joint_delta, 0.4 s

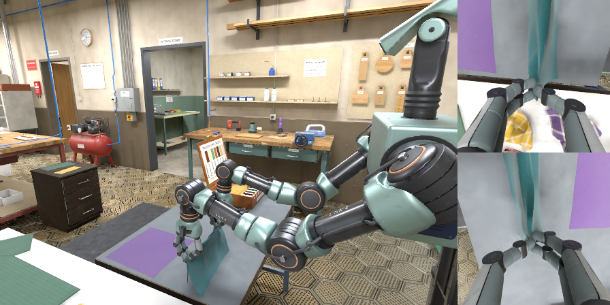R joints 39 -14 68 -9 -100 7, 632 -109 931, 13 6 -99, 99 -1 13, 0, tips 0 -6 143, 12 5 145, -12 2 144. L joints 41 -14 66 -9 -99 5, 636 107 930, 13 -6 -99, -99 2 -13, 0, tips 0 8 143, 12 -4 145, -12 -5 145. Torso joints 766. Base. Camera 212 711 1458, 40 -88 -24, -91 -41 0

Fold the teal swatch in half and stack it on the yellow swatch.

R513500525508473499500t500506497i500493497m500498499 L508498533503475497500t500492497i500507497m500506497 B500500500
